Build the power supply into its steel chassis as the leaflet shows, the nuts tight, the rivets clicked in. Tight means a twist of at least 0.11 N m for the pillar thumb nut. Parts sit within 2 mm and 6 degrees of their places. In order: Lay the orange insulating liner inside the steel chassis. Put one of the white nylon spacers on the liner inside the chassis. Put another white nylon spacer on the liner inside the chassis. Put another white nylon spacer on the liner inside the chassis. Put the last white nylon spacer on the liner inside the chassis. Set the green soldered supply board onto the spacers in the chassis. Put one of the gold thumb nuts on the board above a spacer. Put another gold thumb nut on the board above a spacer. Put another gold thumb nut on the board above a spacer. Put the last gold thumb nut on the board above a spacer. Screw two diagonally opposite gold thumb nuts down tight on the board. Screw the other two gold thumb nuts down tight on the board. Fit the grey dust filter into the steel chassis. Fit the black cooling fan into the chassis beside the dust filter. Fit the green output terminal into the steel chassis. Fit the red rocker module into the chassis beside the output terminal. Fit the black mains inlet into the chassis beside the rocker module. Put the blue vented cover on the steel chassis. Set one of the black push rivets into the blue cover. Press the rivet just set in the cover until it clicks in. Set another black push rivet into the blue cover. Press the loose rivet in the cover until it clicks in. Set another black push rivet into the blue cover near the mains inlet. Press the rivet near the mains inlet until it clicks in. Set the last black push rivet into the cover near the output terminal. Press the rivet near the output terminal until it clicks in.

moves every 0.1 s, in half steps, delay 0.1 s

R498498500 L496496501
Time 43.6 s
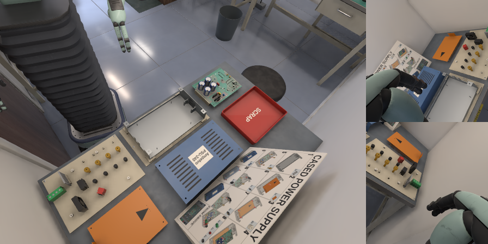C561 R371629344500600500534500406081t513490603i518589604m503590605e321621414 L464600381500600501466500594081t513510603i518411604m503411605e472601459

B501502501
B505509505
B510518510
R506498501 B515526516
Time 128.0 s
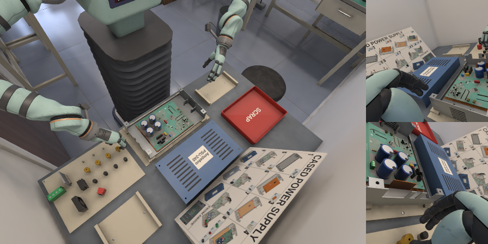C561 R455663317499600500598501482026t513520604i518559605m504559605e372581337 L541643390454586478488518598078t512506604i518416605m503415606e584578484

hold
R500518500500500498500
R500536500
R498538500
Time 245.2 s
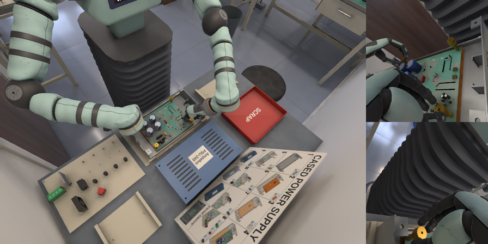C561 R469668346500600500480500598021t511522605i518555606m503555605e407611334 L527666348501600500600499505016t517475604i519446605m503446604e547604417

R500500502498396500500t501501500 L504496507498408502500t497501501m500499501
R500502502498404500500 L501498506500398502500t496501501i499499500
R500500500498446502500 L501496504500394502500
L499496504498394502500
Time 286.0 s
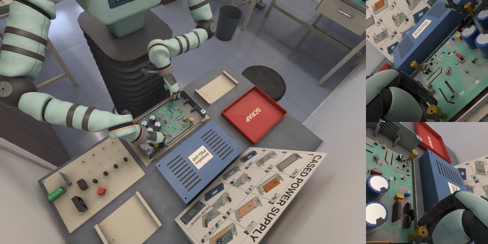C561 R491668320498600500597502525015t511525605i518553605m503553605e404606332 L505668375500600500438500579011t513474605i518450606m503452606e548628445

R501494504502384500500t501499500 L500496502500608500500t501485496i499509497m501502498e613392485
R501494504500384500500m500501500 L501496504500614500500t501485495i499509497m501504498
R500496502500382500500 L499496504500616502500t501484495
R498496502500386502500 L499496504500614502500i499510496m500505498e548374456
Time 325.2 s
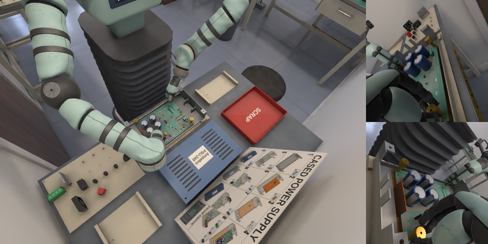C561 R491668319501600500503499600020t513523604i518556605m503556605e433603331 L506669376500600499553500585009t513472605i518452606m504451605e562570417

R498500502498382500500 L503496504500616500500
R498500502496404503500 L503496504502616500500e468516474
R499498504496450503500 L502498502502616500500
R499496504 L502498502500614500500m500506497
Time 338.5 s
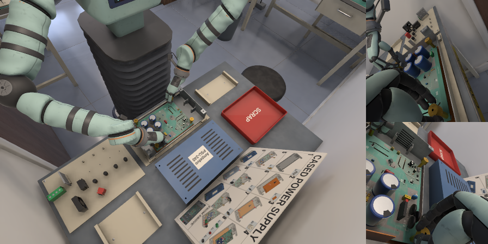C561 R491669320500600500599500516005t512530604i518543603m503552606e401604331 L506669375499600500542500591020t513477604i518444605m504445605e559568415

R501498496500566502500t499522489i499489494m501486494 L500500500
R495498497500566500500t497513493 L498498500500500498500
R491498498498562500500
R492498500498540500500t497513493i496485493
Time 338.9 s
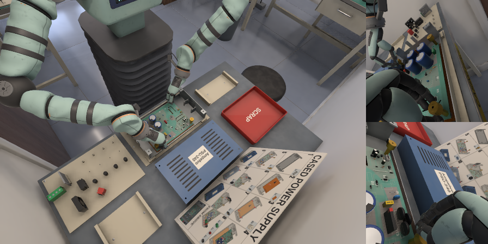C561 R493669320501600501592500461000t519542599i521545604m503547605e398610336 L507669375500600500541500591020t513477604i517444605m504445605e559568415

hold
L498498500
Rt498513493m502488494
Lt500498500i500501500m500502500
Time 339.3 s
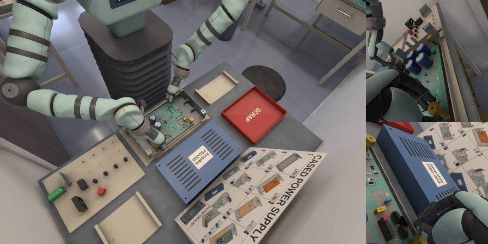C561 R493668320502600501587499451000t518543599i522546605m502548606e398612337 L506669375500600500541500591020t513477604i517444605m504445605e559568415

Rt497506497i495489495m501493496 Lt500495500i500504500m500504500
Rt495492503i495501499m499501498 L496498499500502500500m500504500
R490494500499498504500t494482505i496508500m500507499 Lt500496500i500504500m500504500
R490488500t494481505i498508500m499507499 L498496500500502500500t500501500i500504500m500504500
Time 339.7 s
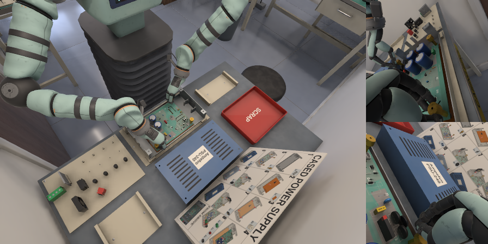C561 R493668320502600501587499451000t519543599i520548605m504549606e398612337 L506669375500600500542500591015t513474605i517447605m504448605e559568415

R491488498498498502500t494481505m499506500 L498496500500502500500i500499500m500504500
R495488497500490502500t495487503 L498498500500506500500m500505500
R498492502500454502500t498496501m500501501 L500498500500526500500m500505500
R499496504500418502500 L500498502500548500500m500505500
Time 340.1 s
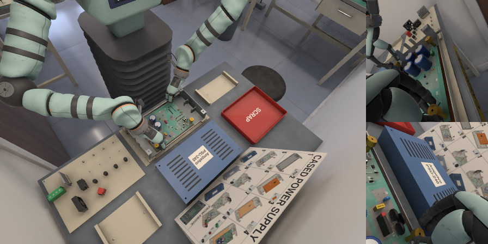C561 R491666320500600500589500454020t513523605i518555605m503556605e398609336 L506669375500600500544500590014t512476605i518448605m504452605e559568415

R500496500500404500500t500501499m500499500e522450469 L500498502500558500500t501492498i500503499m500501499
R499496496500400500500 L500498502500562500500t501481494i500511497m500503497
R500496500500396500500 L500496502500564500500t503472489i499517494m500506496
R501496504502394500500 L498496502500564500500t503472487i499516493m500507495
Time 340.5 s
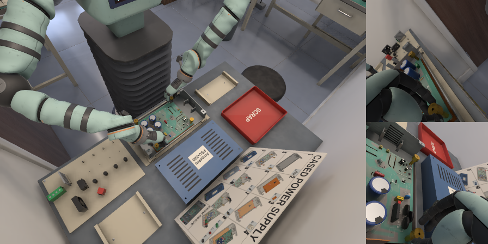C561 R491666319499600500598501520020t512523604i518556605m503556605e402600330 L506669374500600500577500564009t513474604i518450604m504455605e559567415

R501504504502392500500 L496496501500564500500i499517493m500507497
R500514502502396500500 L496496501500564502500t500474488i500519492m500504498
R499510504502432500500 L496496501500564502500m500501500
L495496503500566500500i500521491
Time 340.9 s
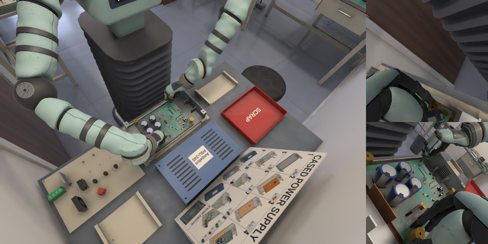C561 R491668319500600501549499587020t512523604i518556605m503555605e421603329 L506669374500600500599500514004t518471604i516448605m503461601e556570412

L495496503498566500500
L494496501500564500500t494476489i498521490m500499501
L494496501500564500500
L492496502500562500500
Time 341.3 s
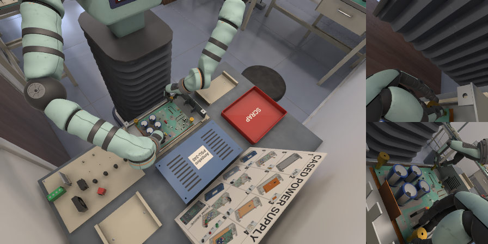C561 R491669320500600501545500589020t512523604i518556605m503555605e422603329 L506669374500600500596500471000t520467603i522450605m503462601e551573409

L492494502500540500500t491480490
hold
L494496501498502500500t488480490i496521490m500495503
hold
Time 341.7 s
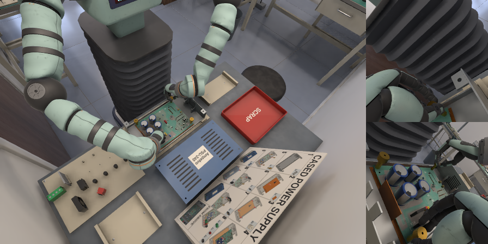C561 R491669320500600501545500589020t512523604i518556605m503555605e422603329 L506669374500600501583501444000t522466602i520449605m504464600e544574405

hold
Lt486480490i498522489m500494504
R498498500
R498498500
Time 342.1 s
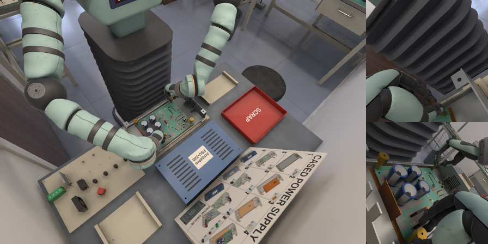C561 R491669320500600501545500589020t512523604i518556605m503555605e422603329 L506669374500600501583501444000t522466603i518448605m504464600e544574405

Lt486479488i499522490m500493504
hold
hold
Rt500504500i500496500m500495500 Lt495487495i501514495m500496502
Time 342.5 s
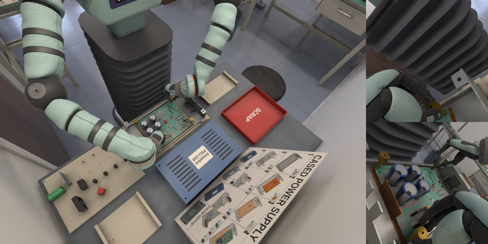C561 R491669319500600501545500589020t512523604i518556605m503555605e422603329 L506669374500600501583501444002t515469603i516446606m504463601e544574405

R498496500498500498500 Lt500498500i502503500m500499500
Rm500495500 L495492503500498500500t501500500i502500500
Rt500503500i500496500m500495500 L495486505t501500500i501499500m500498501
R499496504500502500500t500503500i500496500m500499500 L496484503498498500500t499500500i501498500m500497501
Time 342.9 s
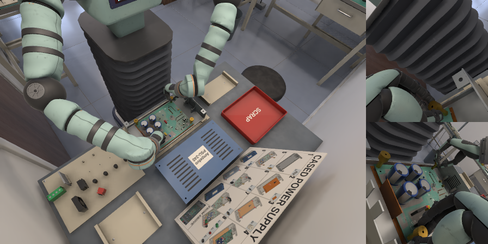C561 R491669319500600500545500589013t512526604i518552605m503551605e422603329 L506668374500600501583501444005t516472604i516445606m504463601e545573405

R499496504500506500500t500503500i500496500 L498484502498490500500t499500499i501497500m500496500
R498498502500526500500t501505499i499498499m500497499 L499488504500456500500t498504500i501495500m499488502
R500498502500548500500t502515495i499492497m500493497 L500494502500420500500t498505500i501498500m499487503
R501496504500560500500t503521491i499487494m501491496 L502496502500400500500i500501499m500488503
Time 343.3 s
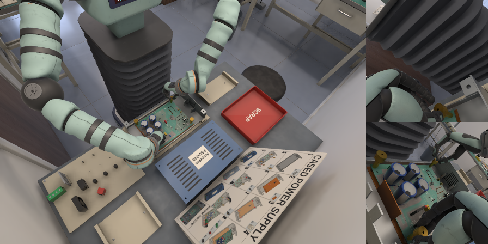C561 R491669319500600500553500585011t512527604i518550606m503551606e419604329 L505666374500600500590500457010t515472604i517443606m504458602e548571407

R501496504500564500500t504523490i499486494m501491496 L503498504500394500500t498502500i500503500m500493502
R500496502500566500500t504518493i499490496m501492497 L501498504500394502500m500496501
R500496502500566500500t507519492m500491496 L501498504498394502500
R502496500500564500500t509522491i498489495m500489495 L502508502498394500500
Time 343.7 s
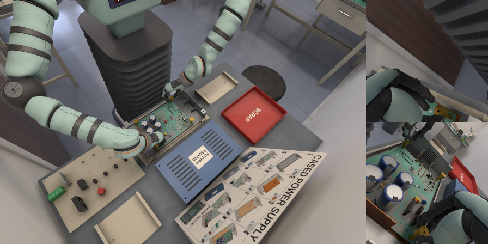C561 R491669320499600500589501545008t508529603i519547604m504551606e405603330 L505666374500600500590500543019t513476604i517444606m503446605e559565415

R502496500498564500500t510525489i498488495m500487494 L502518502500402500500
R502496498498566500500t507525488i498488494m501486493 L503514504500440500500
R502498498500566500500 L503504504500480500500
R502496498500566500500 L500500502
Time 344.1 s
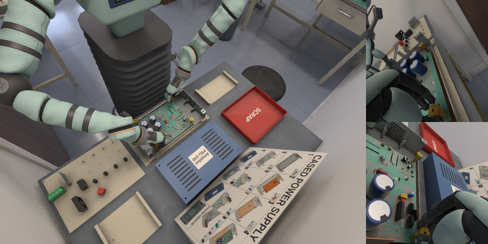C561 R491669320499600500600501504007t510530603i518546604m503551606e401601330 L506669375499600500553500585020t513477604i517444606m503445605e559567415

R501496496498566500500 L498498500500500498500
R498496492498566500500m500483492 L498498500
R494496491498562500500t498514493i501489495m500487495
R493496493496540501500
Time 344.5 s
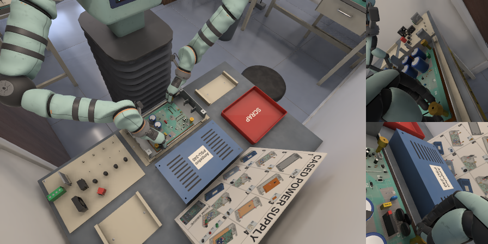C561 R492669320500600501590501456000t519542599i516544603m503549605e399608334 L507669375500600500552500585020t513477604i517444606m503445605e559567414

R489498498i499486494
Rt496513493m502489495
Ri492486494
hold
Rt496513493
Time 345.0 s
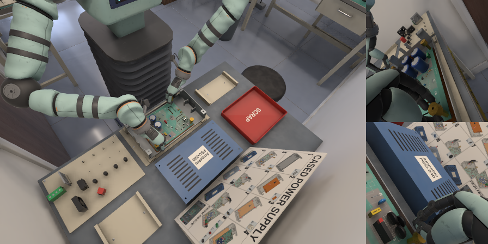C561 R492668319501600500581499441000t521542599i525546604m504548606e399612336 L506669375500600500552500585020t513477604i517444606m503445605e559567414

R492500502500500502500 L496496503
Rm500487494
Rt496514493i492485493
hold
Ri494483492
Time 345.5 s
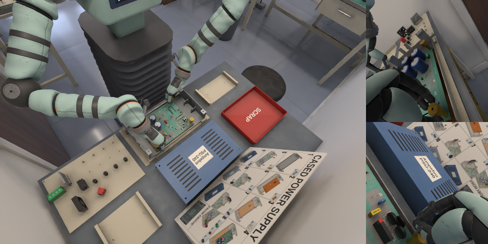C561 R492668319501600500581500441000t521543599i523547605m504548606e399612336 L506669375500600500552500585020t513477604i517444606m503445605e559567414

Ri500481491
Rt496511494i502483492m500488494 Lt500496500i500507499m500505500
R490502500t495499500i502492496m500496497
R490498500498498502500t493485504i501505500m500505499 L498496502500502500500t500496500i500506500
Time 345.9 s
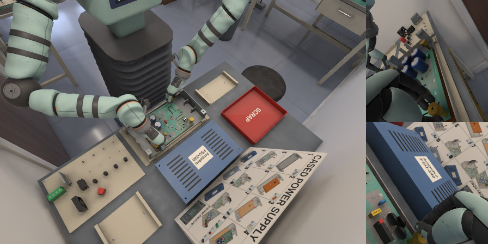C561 R492668319501600500581499441000t521543600i517547605m503548606e399612336 L506669375500600500552500585016t513475604i517447605m503447605e559567414

R492494502t492480505i500508500m500508499 L498496502t500501500i501500500m500505500
R492488502498498502500t492480505m501507499 L498496502500502500500m500505500
R494486499500498502500t491480504 Li500500499m500505500
R498488498500474502500m500502500 L498498500500516500500m500505500
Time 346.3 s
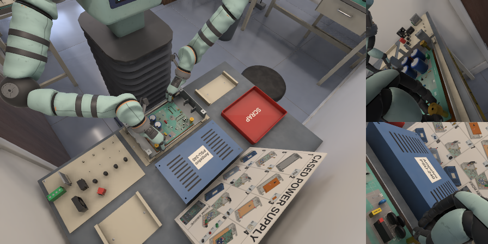C561 R492667320501600500581499442011t516530603i517553605m503554605e399611336 L506669375500600500553500585013t512475604i518448606m503452605e559567414

R498494502500434502500t498497500 L500498500500540500500t501495499i499503499m500501499
R499498504500410502500t500502500m500499500e505438466 L500498502500554500500t501488497i499508498m501502498
R498498498500404502500t501503500 L500498502500560500500t501485496i499509497m501502498
R497496496500400500500 L498496502500562500500t501483494i500511496m500504498
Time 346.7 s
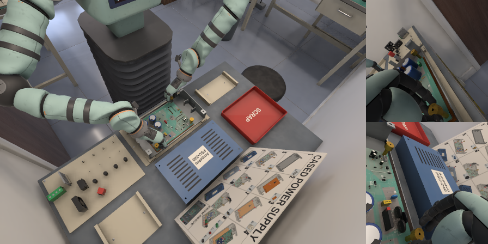C561 R491666320499600500599501489021t512522604i517555605m503556605e400599329 L506669374500600500577500564009t513474604i517450605m504455604e559567415

R500494500500398498500 L498496502500564502500t501481493i500512495m500505498
R501494504502396498500 L498496502500564502500t500479491i500515494m500505497
R499494504502394500500 L497496505500564500500t499481492i499514494m500503498
R499500504500394500500 L497496505500564500500t497478491i499517493e481524486
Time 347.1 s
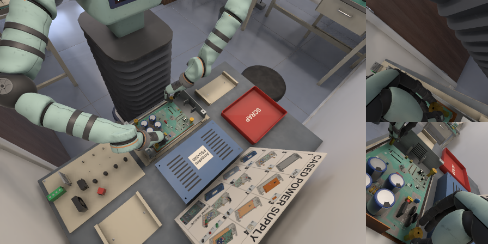C561 R491666319500600499585501553020t512523605i517555605m504555605e408599328 L506669374500600500597500526006t517472604i518449605m503458603e558569414

R500512502500394502500 L496496503500564500500t497477490i498518492m501503499
R500514502500414502500 L496496503500564500500t496476489i498519491
R499506504498456502500 L496496503500564500500t494477489
R497500505498488502500 L497496505500566500500m500501499
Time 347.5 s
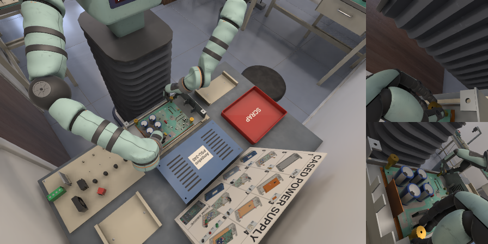C561 R491668319501600501526499597020t512523605i517555605m504555605e427601329 L506669374500600500597500477003t520470603i520449605m504460603e553573410

L495496505500566500500
L495496503500552500500t490480490i492515493m500501499
L495494503500526500500t495481491i492512495m500502499
Lt494479490i492515494m501504498
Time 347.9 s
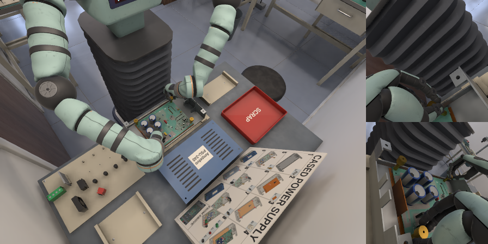C561 R491669319500600500521500598020t512523605i517555605m504555605e429602329 L506669374499600501576501435000t522465601i524452604m503460602e543576404

Li494519492m501505498
hold
Lt493481491i501525490
hold
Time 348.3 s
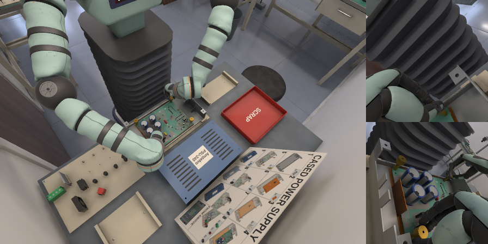C561 R491669319500600500521500598020t512523605i517555605m504555605e429602329 L505669374500600501575501434000t525464601i513448606m504464601e542576404

R501496504
Lt491482491i502522491m500501500
Lt490487495i502518493m500499501
Lt490486494i501519492m500500501
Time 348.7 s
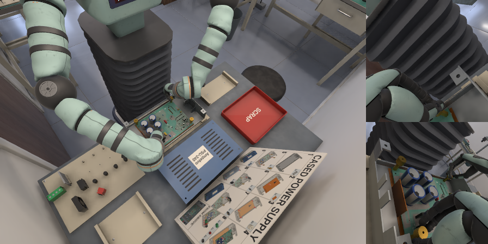C561 R491669319500600500521500598020t512523605i517555605m504555605e429602329 L505669374499600501575501434000t526463602i515448606m504465601e542576404

Lt491483492i498521491
R500492502 Lt493482492i500522491m500501500
R501464504 Lt492488495i499517493m500496501
R499432504 Lt490501500i497505497m499489502
